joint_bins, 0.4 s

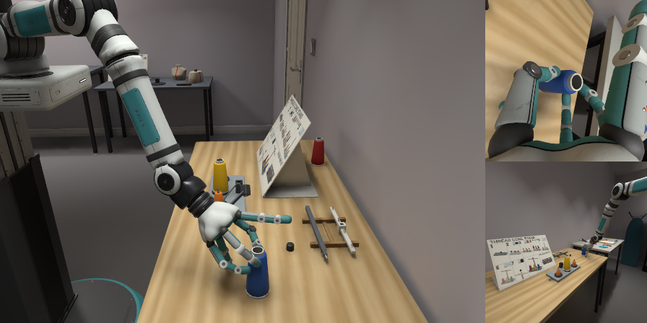R joints 36 74 80 -19 -24 101, 692 -417 90, 69 -34 -64, -44 -90 0, 41, tips 0 -29 147, 111 -36 131, 17 23 148, -17 23 147, -111 -36 131. Torso joints 850. Base. Camera 655 -1058 589, 2 92 -39, 100 -3 -2

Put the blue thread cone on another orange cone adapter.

128 125 132 129 128 127 39 128 134 126 119 131 136 126 123 127 131 125 126 137 131 136 128 128 128 128
